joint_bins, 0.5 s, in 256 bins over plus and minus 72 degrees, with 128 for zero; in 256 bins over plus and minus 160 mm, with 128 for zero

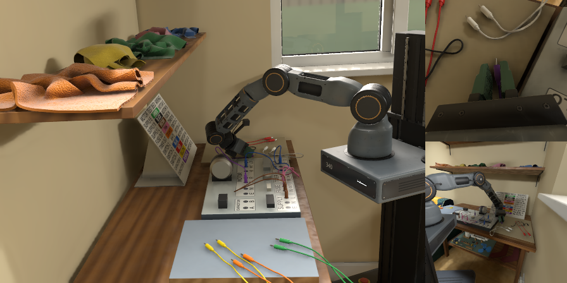R joints 48 71 64 -42 83 -37, 298 -447 44, -78 -14 -61, -17 98 0, 17. Torso joints 498. Base. Camera 1025 1191 676, -32 -90 -31, -93 35 -6

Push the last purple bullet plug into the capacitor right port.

128 129 127 128 128 128 0 128 128 128 128
